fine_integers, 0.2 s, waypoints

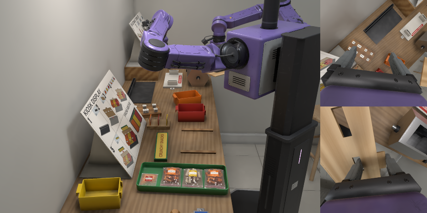R 449 -145 161, -1 0 -100, 99 -10 -1, 64. L 469 291 284, 50 -4 -87, -9 -100 0, 94. Base. Camera -724 1135 725, 72 -54 -43, -61 -79 -3
44924,-14474,16147,-23282,-21040,85,6434,46904,29121,28362,30125,-1312,8091,9400,0,0,0

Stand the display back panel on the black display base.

44825,-14412,16207,-23269,-21033,106,5442,46811,29142,28401,30126,-1319,8107,9400,8,0,1208
